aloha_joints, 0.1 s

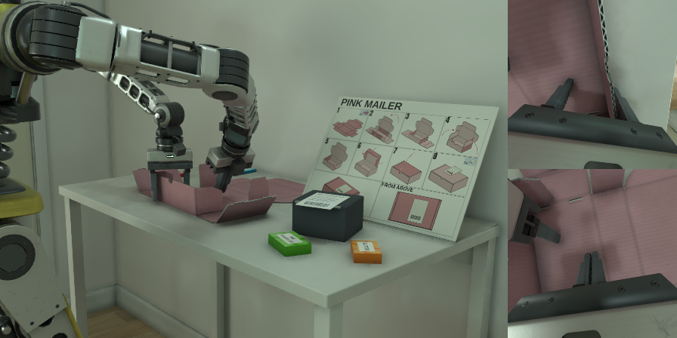R joints 78 17 -108 64 -65 44 -54, 525 -4 837, 4 50 -86, 100 -3 3, 2. L joints 87 20 -120 90 -93 59 -46, 424 76 815, -1 0 -100, -89 46 1, 69. Torso joints 445. Base. Camera -326 -1181 1172, 62 76 -19, 78 -63 0
[1.516, 0.341, -2.102, 1.572, -1.615, 1.022, -0.800, 0.62, 1.366, 0.302, -1.888, 1.125, -1.143, 0.765, -0.950, 0.02, 0.445, 0.000, 0.000, 0.000]

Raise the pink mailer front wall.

[1.472, 0.315, -2.109, 1.490, -1.566, 1.049, -0.859, 0.60, 1.408, 0.211, -1.936, 0.969, -1.182, 0.853, -0.927, 0.38, 0.444, 0.000, 0.000, 0.000]
